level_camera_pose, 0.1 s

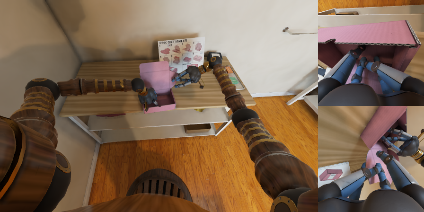R 144 675 690, -78 62 0, -62 -78 -1, 0, tips 0 28 160, 32 5 189, -1 37 190, -32 3 190. L -52 778 585, 25 93 28, -63 37 -68, 0, tips 0 -29 159, 32 -5 190, -1 -36 190, -31 -4 190. Base. Head 8 55. Camera 1608, 0 82 57, 100 0 0
R536669423422562500438422499000t500500500i500500500m500500500r500500500 L487695396525593528437537432000t500500500i500500500m500500500r500500500 B500500500 E500500

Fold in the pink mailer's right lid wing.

R536668418421561501439421494000t500501499m500496499r499500500 L487697396525593526437536432000t500499499i499506500m500502499r494509501 E501500
